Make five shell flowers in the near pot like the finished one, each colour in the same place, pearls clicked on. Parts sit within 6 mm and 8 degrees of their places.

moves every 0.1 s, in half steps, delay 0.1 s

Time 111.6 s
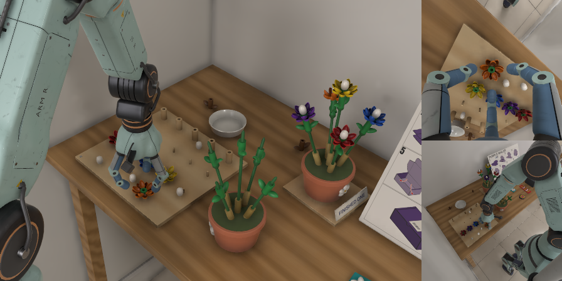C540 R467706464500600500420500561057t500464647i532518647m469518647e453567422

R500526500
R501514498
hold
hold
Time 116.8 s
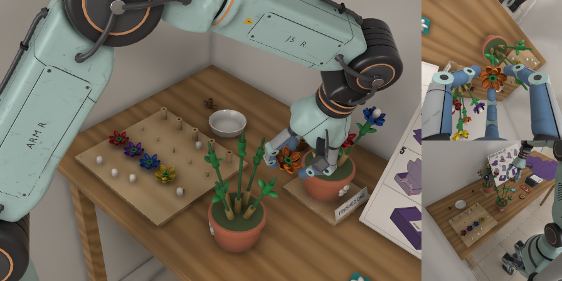C540 R536654423471593523426463557045t500470647i527516647m474515647e474563390

R490532506
R493524505
R493522505
R492524507
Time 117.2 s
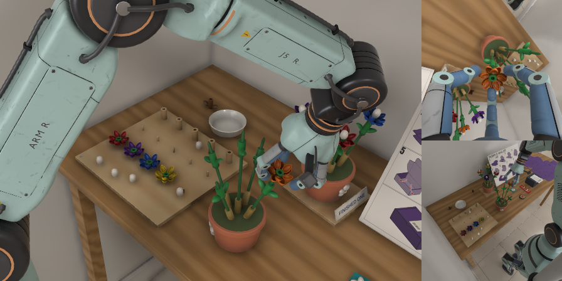C540 R534662424471593524427462556045t500470647i527516647m474515647e475563391

R493522505
R495518504
hold
hold
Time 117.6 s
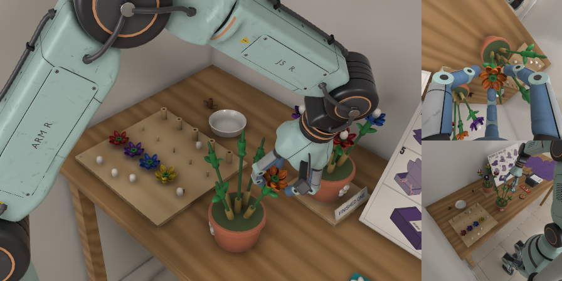C540 R532666425471593524427462556045t500470647i527516647m474515647e476564392

hold
Rt500501500i496499499m503499499
Rt500499500i499500500m501500500
Rt500498500i502501500m498501500
Rt500496500i504502500m496502500
Rt500495500i505503500m495503500
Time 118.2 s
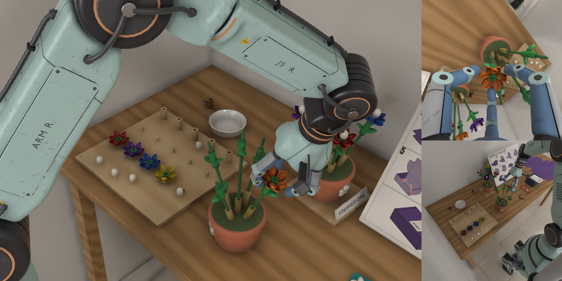C540 R532667425471593524427462556048t500468647i528516647m472516647e476564392

Ri503502500
Rm498501500
hold
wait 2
R507476495
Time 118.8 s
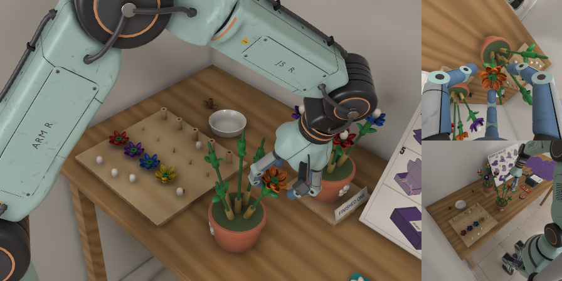C540 R532667425471593524427462556057t500464647i532519647m468518647e476564392

R515450490
R519432499500502500500
R516430517498504499500
R505452555496510498500
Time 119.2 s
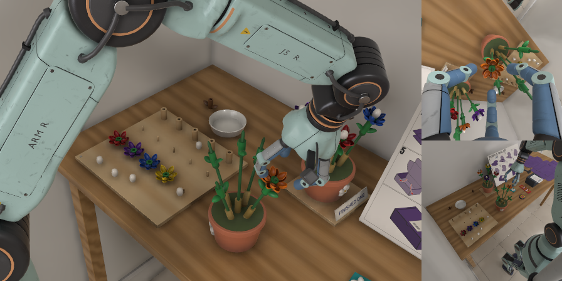C540 R535657424471593524427462557057t500464647i532519647m468518647e474563391

R492478588495514497500
R478502602495518497500
R466514600493520496500
R452518592493520496500
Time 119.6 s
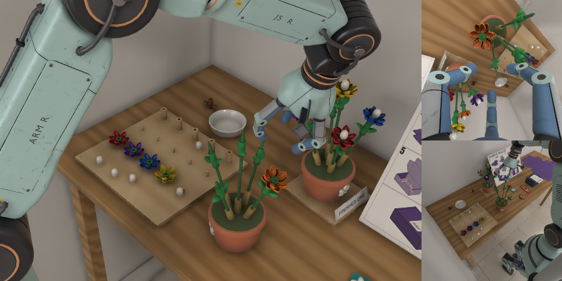C540 R533652443476594523433467567057t500464647i532519647m468518647e471563397

R437520586493520496500
R427522579493520496500
R420522575493522496500
R416522569492522498500
